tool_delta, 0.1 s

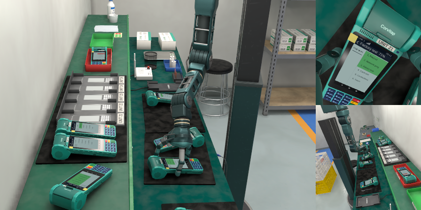R 84 869 1248, -17 98 -5, -23 1 97, 112, tips 0 -59 155, 58 34 152, -58 33 152. Base. Camera 906, 1 44 90, 100 -3 0

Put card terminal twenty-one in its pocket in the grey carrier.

R501500494499500500485t500528498i485491501m513492501 B500500500
